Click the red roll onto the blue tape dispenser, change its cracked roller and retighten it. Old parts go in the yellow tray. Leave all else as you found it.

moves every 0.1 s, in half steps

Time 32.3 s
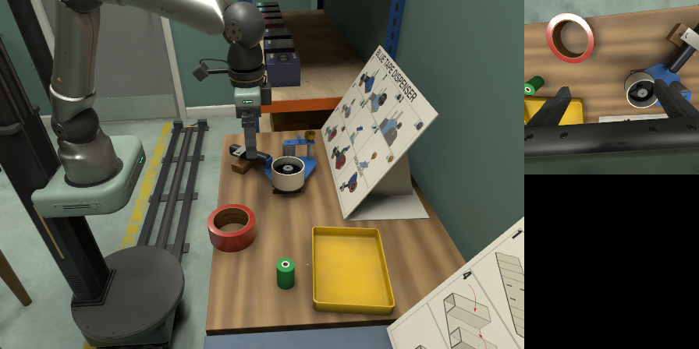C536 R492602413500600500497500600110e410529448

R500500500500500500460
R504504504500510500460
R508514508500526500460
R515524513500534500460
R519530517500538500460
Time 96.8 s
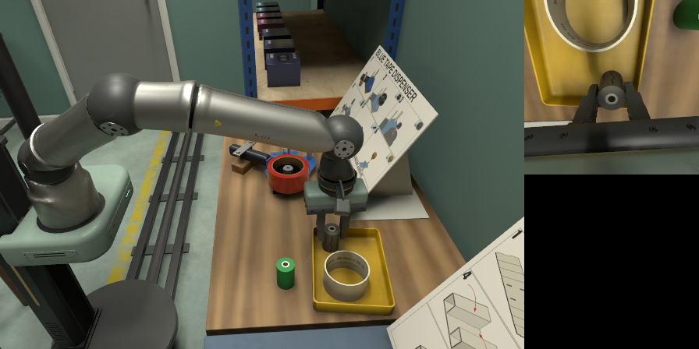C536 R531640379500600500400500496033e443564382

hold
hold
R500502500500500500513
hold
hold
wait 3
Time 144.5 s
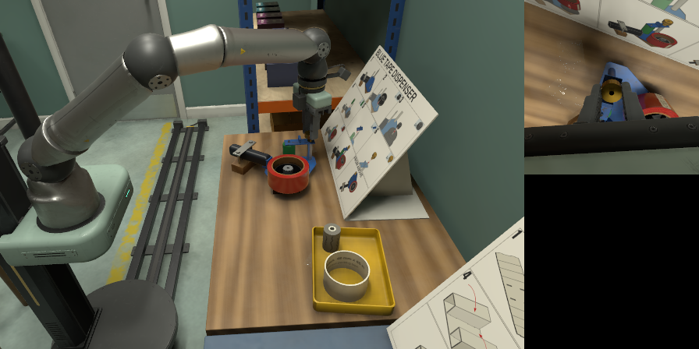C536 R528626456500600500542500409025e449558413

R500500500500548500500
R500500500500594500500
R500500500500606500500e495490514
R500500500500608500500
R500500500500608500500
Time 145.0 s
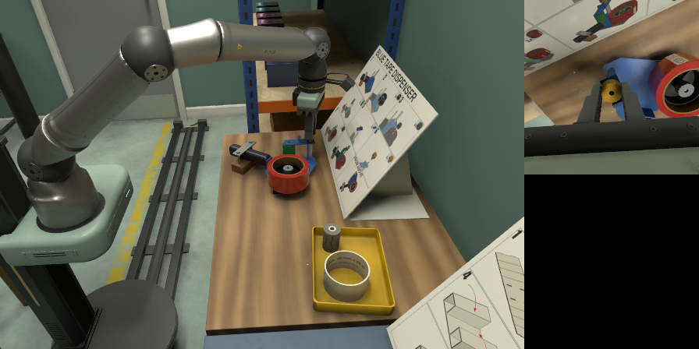C536 R528626456500600500458500409025e447555417

R500500500500608500500
R500500500500608500500
R500500500500608500500
R500500500500608500500
R500500500500610500500
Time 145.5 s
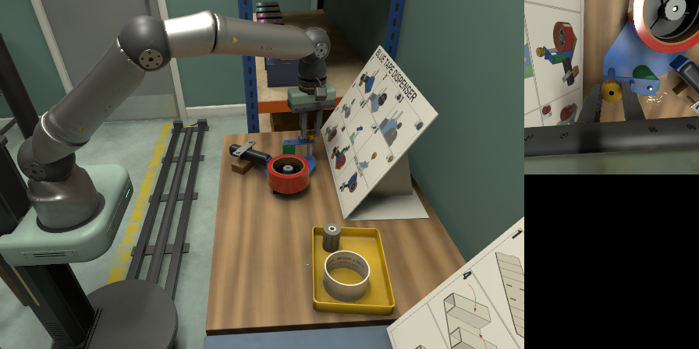C536 R528626456500600500401500490025e445552423

R500500500500610500500
R500500500500608500500
R500500500500608500500
R500500500500608500500
R500500500500608500500
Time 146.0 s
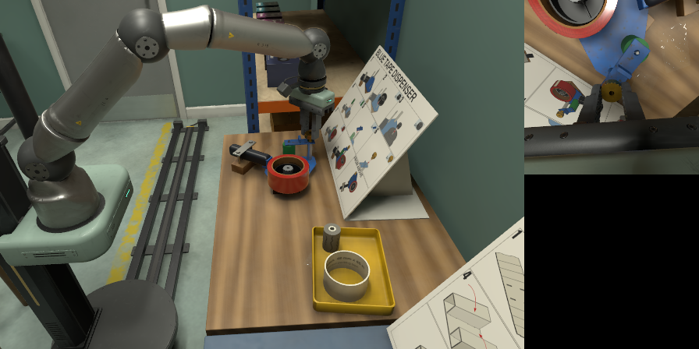C536 R528626456500600500441500580025e443550429

R502500500500608500500
R502500500500608500500
R502500500500610500500
R502500500500610500500
R502500500500608500500
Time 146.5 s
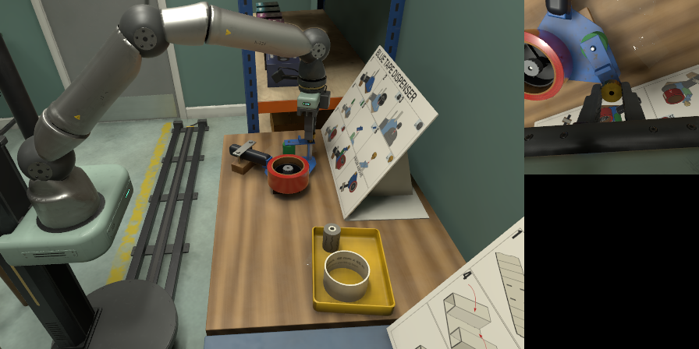C536 R528626456500600500539500592025e442550436

R502500500500608500500
R502500500500608500500
R502500500500608500500
R502500500500608500500e497502514
R500500500500608500500
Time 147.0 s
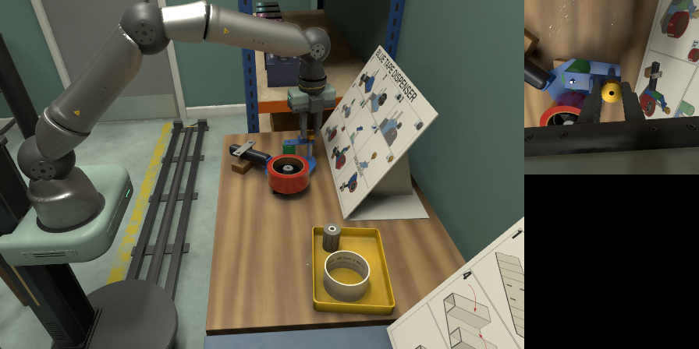C536 R528626456500600500599500513025e441550441

R500500500500610500500
R500500498500610500500
R500500498500608500500
R500500500500608500500
R500500500500602500500
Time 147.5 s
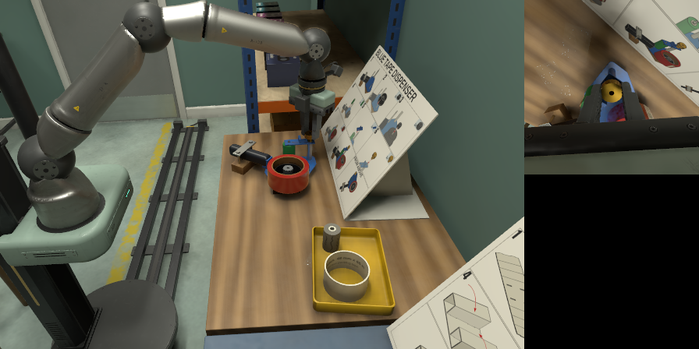C536 R528626456500600500563500422025e439551447

R500500500500564500500
R500500500500524500500
hold
hold
R500500500500504500515
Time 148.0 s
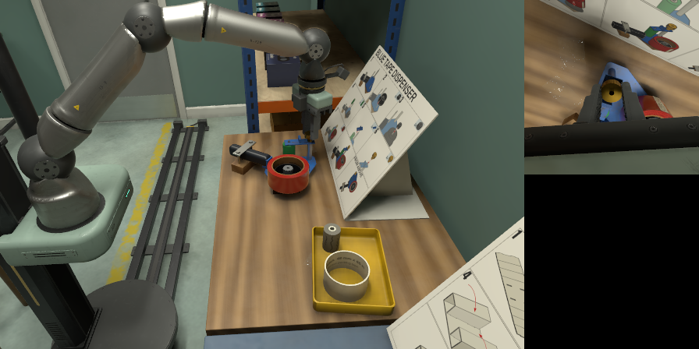C536 R528626456500600500548500412040e439551449

hold
hold
hold
R500496500500502500520
R500476500
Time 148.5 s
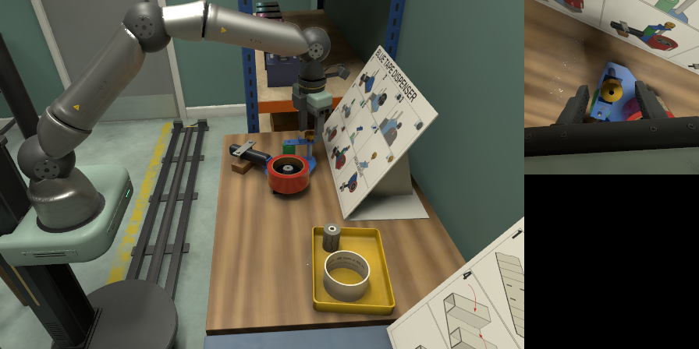C536 R528625456500600500546500411060e439551449

R498452500
R486430497
R472418493500500500540
R453420488500500500540
R441430487500500502520
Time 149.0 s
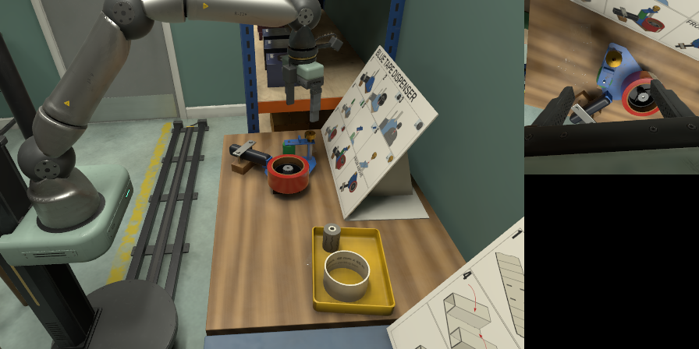C536 R520605455501600501546500411110e432543446

R447446489
R464464492
R482482497
R494492498
hold
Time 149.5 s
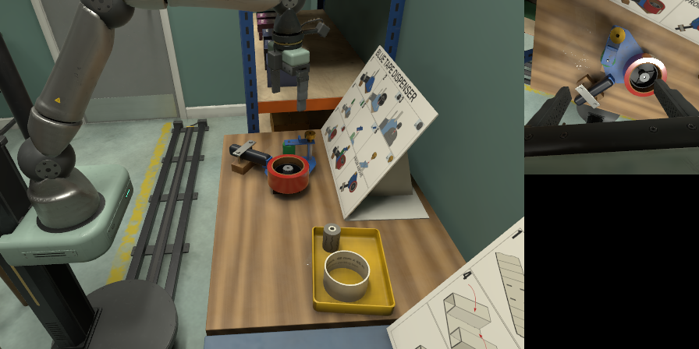C536 R513598453500600501546501411110e423537444

R500500500
hold
hold
hold
hold
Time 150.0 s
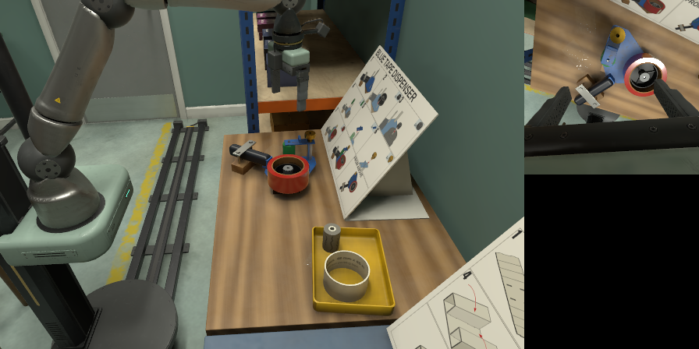C536 R513599453500600501546501411110e424537444

hold
hold
